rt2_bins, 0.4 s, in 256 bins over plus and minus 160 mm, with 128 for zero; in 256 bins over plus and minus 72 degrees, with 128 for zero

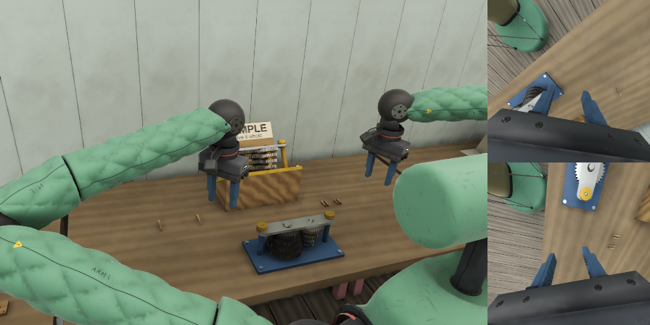R 540 -223 231, 0 0 -100, 91 41 0, 50. L 538 233 232, 0 0 -100, 76 65 0, 50. Base. Camera -244 483 768, 83 -32 -47, -33 -94 6

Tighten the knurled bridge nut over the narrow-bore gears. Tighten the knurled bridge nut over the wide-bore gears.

0 128 127 128 128 128 128 140 129 129 128 128 127 128 140 128 128 128
